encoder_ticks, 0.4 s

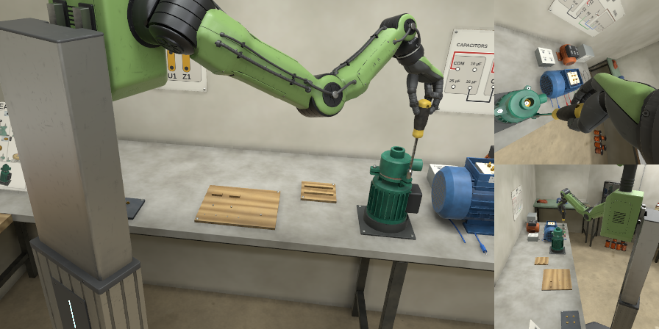R joints 48 31 69 -92 1, 610 -494 383, -24 -25 -94, 88 -46 -11, 27, tips 15 25 124, 24 67 126, 6 67 125, -10 40 64. Torso joints 924. Base. Camera -530 -760 767, 72 52 -46, 60 -80 2
2597,2400,2835,1006,2061,27,15,25,124,24,67,126,6,67,125,-10,40,64,924,0,0,2048

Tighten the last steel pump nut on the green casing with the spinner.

2615,2420,2802,937,2562,11,17,45,118,23,57,122,6,58,122,-10,40,59,923,0,0,2048
